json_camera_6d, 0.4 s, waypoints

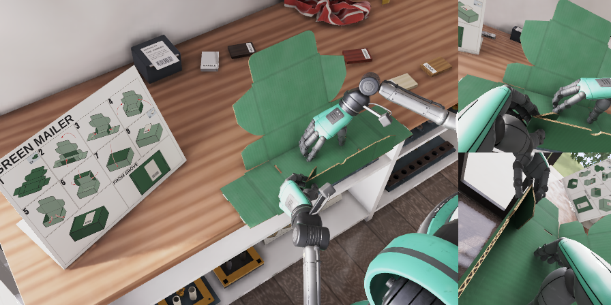R 265 -8 1359, -2 61 79, -89 35 -30, 96, tips 14 -10 124, 21 101 126, 4 100 124, -13 102 121, -27 100 105. L 202 80 1238, 54 -18 82, 78 49 -40, 12, tips 15 -34 123, 21 -61 123, 4 -61 124, -12 -62 122, -28 -64 110. Base. Camera 1924, -1 -62 -78
{"right": {"position": [0.265, -0.008, 1.359], "rotation": [0.456, 0.710, -0.536, -0.889, 0.348, -0.296], "gripper": 0.096, "thumb": [0.014, -0.010, 0.124], "index": [0.021, 0.101, 0.126], "middle": [0.004, 0.100, 0.124], "ring": [-0.013, 0.102, 0.121], "little": [-0.027, 0.100, 0.105]}, "left": {"position": [0.202, 0.080, 1.238], "rotation": [0.332, -0.854, -0.401, 0.776, 0.489, -0.399], "gripper": 0.012, "thumb": [0.015, -0.034, 0.123], "index": [0.021, -0.061, 0.123], "middle": [0.004, -0.061, 0.124], "ring": [-0.012, -0.062, 0.122], "little": [-0.028, -0.064, 0.110]}, "base": [0.000, 0.000, 0.000]}

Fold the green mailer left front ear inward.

{"right": {"position": [0.269, 0.005, 1.373], "rotation": [0.461, 0.695, -0.552, -0.887, 0.368, -0.278], "gripper": 0.093, "thumb": [0.015, -0.007, 0.125], "index": [0.021, 0.101, 0.126], "middle": [0.004, 0.101, 0.126], "ring": [-0.013, 0.102, 0.121], "little": [-0.028, 0.101, 0.104]}, "left": {"position": [0.177, 0.093, 1.228], "rotation": [0.330, -0.855, -0.399, 0.781, 0.485, -0.393], "gripper": 0.034, "thumb": [0.015, -0.021, 0.124], "index": [0.021, -0.072, 0.125], "middle": [0.004, -0.071, 0.125], "ring": [-0.012, -0.073, 0.122], "little": [-0.028, -0.075, 0.110]}, "base": [0.000, 0.000, 0.000]}
